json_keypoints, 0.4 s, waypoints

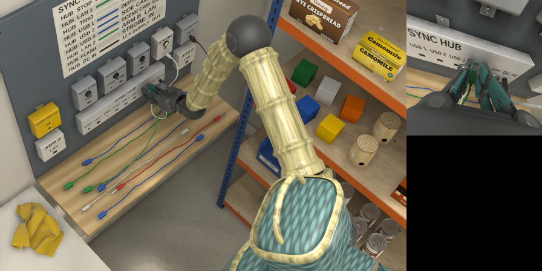R 854 -435 176, 88 -3 -47, -4 -100 -2, 16. Base. Camera 41 466 1696, 30 -48 -82, -76 -65 11
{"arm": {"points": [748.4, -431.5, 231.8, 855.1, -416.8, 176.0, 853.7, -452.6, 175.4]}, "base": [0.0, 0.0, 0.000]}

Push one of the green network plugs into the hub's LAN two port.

{"arm": {"points": [757.5, -431.2, 222.2, 868.1, -424.7, 175.0, 867.4, -444.6, 174.7]}, "base": [0.1, 0.0, 0.000]}
